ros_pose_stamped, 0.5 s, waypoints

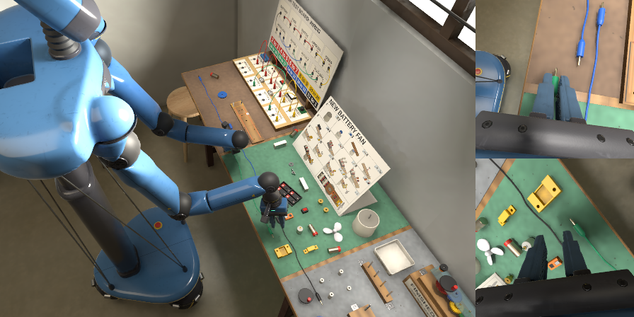R 529 -369 99, 13 -27 -95, -83 50 -25, 25. L 511 102 38, -1 57 -82, 100 1 0, 10. Base. Camera 144 -896 1339, 23 56 -80, 93 -38 0
right_pose: {position: {x: 0.5292, y: -0.3691, z: 0.0988}, orientation: {x: 0.476, y: -0.866, z: 0.151, w: 0.010}}
right_gripper: {position: 0.0253}
left_pose: {position: {x: 0.5107, y: 0.1025, z: 0.0380}, orientation: {x: -0.670, y: -0.680, z: -0.210, w: 0.213}}
left_gripper: {position: 0.0103}
base: {forward: 0.0000, left: 0.0000, turn_left: 0.000}

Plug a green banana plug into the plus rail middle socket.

right_pose: {position: {x: 0.5162, y: -0.3497, z: 0.0670}, orientation: {x: 0.599, y: -0.732, z: 0.254, w: 0.204}}
left_pose: {position: {x: 0.5112, y: 0.0937, z: 0.0468}, orientation: {x: -0.702, y: -0.712, z: 0.006, w: -0.006}}
left_gripper: {position: 0.0003}
